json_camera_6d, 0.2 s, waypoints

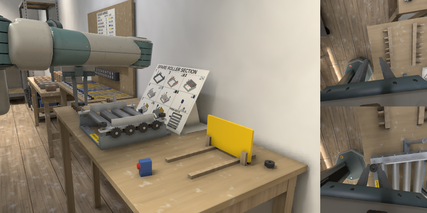R -347 -17 1111, 0 97 24, 96 -6 28, 28. L -535 -147 1328, 0 97 24, 85 -13 51, 43. Base. Camera 375, 1 -97 -24
{"right": {"position": [-0.347, -0.017, 1.111], "rotation": [-0.282, -0.231, 0.931, 0.959, -0.063, 0.275], "gripper": 0.028}, "left": {"position": [-0.535, -0.147, 1.328], "rotation": [-0.523, -0.208, 0.826, 0.852, -0.125, 0.508], "gripper": 0.043}, "base": [0.000, 0.000, 0.000]}

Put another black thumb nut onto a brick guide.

{"right": {"position": [-0.346, -0.014, 1.112], "rotation": [-0.283, -0.235, 0.930, 0.959, -0.064, 0.276], "gripper": 0.016}, "left": {"position": [-0.534, -0.147, 1.328], "rotation": [-0.523, -0.209, 0.826, 0.852, -0.125, 0.508], "gripper": 0.043}, "base": [0.000, 0.000, 0.000]}
